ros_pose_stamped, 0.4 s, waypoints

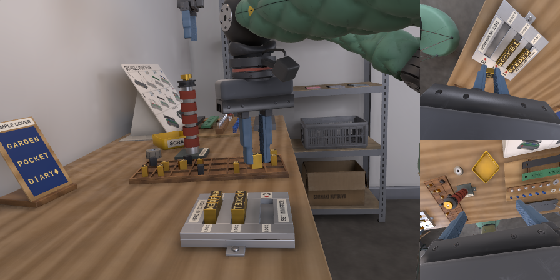R 766 -230 330, 0 0 -100, 0 -100 0, 110. L 599 309 93, 0 0 -100, 96 29 0, 17. Camera 609 861 234, 11 -97 -20, -99 -10 -7
right_pose: {position: {x: 0.7658, y: -0.2301, z: 0.3300}, orientation: {x: 1.000, y: 0.000, z: -0.001, w: 0.001}}
right_gripper: {position: 0.1100}
left_pose: {position: {x: 0.5994, y: 0.3085, z: 0.0930}, orientation: {x: 0.596, y: 0.803, z: -0.001, w: 0.001}}
left_gripper: {position: 0.0169}

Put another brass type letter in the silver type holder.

right_pose: {position: {x: 0.7663, y: -0.2304, z: 0.3296}, orientation: {x: 1.000, y: 0.000, z: 0.000, w: 0.001}}
left_pose: {position: {x: 0.5874, y: 0.3321, z: 0.0575}, orientation: {x: 0.723, y: 0.691, z: 0.001, w: 0.002}}
left_gripper: {position: 0.0000}
